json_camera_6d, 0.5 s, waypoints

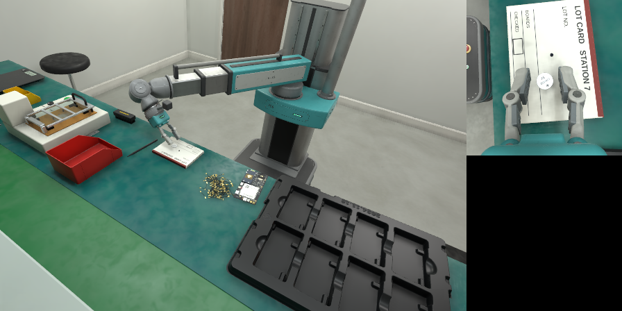R -211 -58 911, 55 82 17, -54 51 -67, 28. Camera 1348, 8 -76 -64
{"arm": {"position": [-0.211, -0.058, 0.911], "rotation": [0.637, -0.274, -0.720, -0.542, 0.506, -0.672], "gripper": 0.028}}

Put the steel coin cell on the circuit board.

{"arm": {"position": [-0.213, -0.043, 0.923], "rotation": [0.638, -0.273, -0.720, -0.542, 0.505, -0.672], "gripper": 0.028}}
